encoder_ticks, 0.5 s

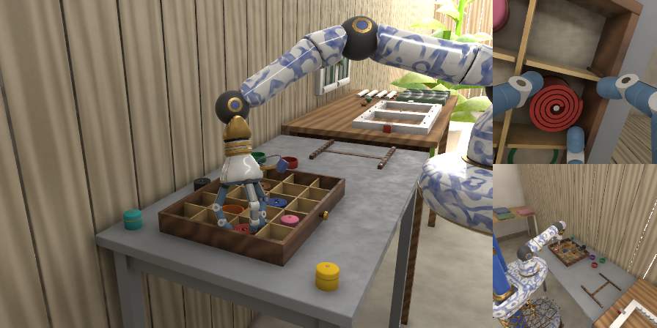R joints 9 69 43 66 -23 62 -38, 589 209 53, -19 30 -93, 47 86 18, 58, tips 0 -40 147, 26 15 145, -35 21 146. Torso joints 569. Base. Camera 402 977 458, 22 -92 -32, -97 -23 -2
2145,2838,2539,2800,1785,2749,1620,58,0,-40,147,26,15,145,-35,21,146,569,0,0,2048

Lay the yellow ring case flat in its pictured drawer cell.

2175,2709,2542,2974,1834,2654,1767,61,0,-40,147,33,19,146,-34,21,147,569,0,0,2048
